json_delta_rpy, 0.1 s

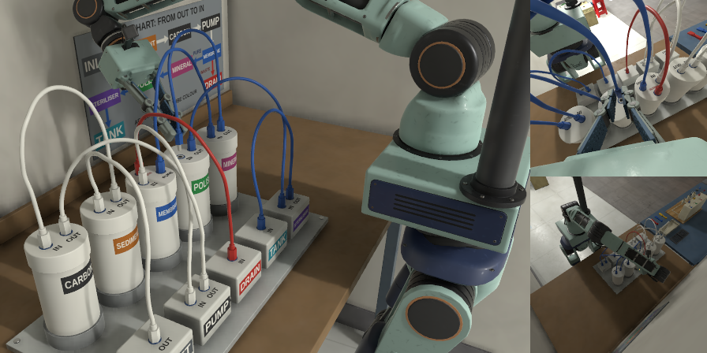R 479 159 234, -75 18 -64, 21 98 3, 14. Base. Camera -118 866 626, 43 -77 -48, -87 -49 1

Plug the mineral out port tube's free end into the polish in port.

{"arm": {"position": {"x": 0.0, "y": 0.0, "z": -1.0}, "grip": 0.00}}
